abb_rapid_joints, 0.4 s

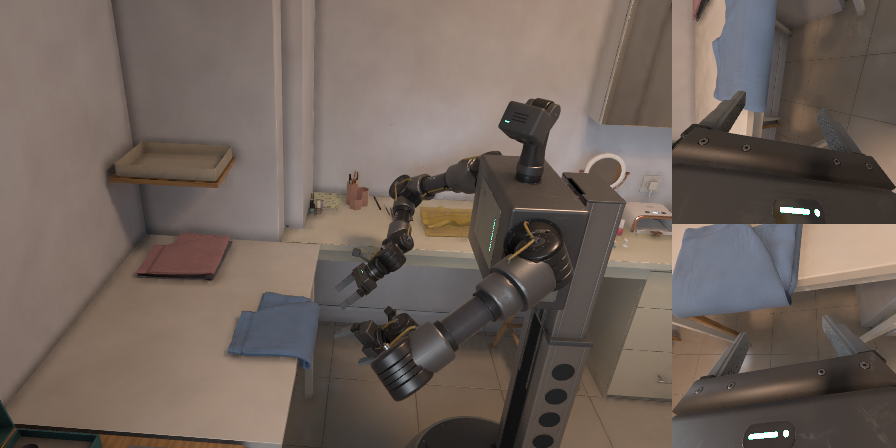R joints 52 45 -104 119 20 -63 78, 505 -188 48, 74 17 -65, 16 -98 -8, 101. L joints 63 29 -125 119 30 -63 -5, 470 68 51, 68 -38 -63, -65 8 -75, 101. Torso joints 749. Base. Camera 485 1264 1062, 3 -89 -46, -100 -5 3
T_ROB_R: MoveAbsJ [51.5,45.0,-104.3,119.1,19.7,-63.3,78.1], vmax, fine, tool0;
T_ROB_R: g_MoveTo 101.0;
T_ROB_L: MoveAbsJ [63.1,29.1,-124.8,118.7,30.0,-63.0,-5.2], vmax, fine, tool0;
T_ROB_L: g_MoveTo 101.0;
Set_torso [749.2];
Set_base [0.0,0.0,0.0];

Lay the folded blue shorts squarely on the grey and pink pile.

T_ROB_R: MoveAbsJ [45.0,41.4,-104.5,116.7,44.3,-61.5,72.6], vmax, fine, tool0;
T_ROB_L: MoveAbsJ [57.3,29.3,-123.4,116.0,44.7,-58.9,-21.5], vmax, fine, tool0;
Set_base [0.1,0.0,0.0];
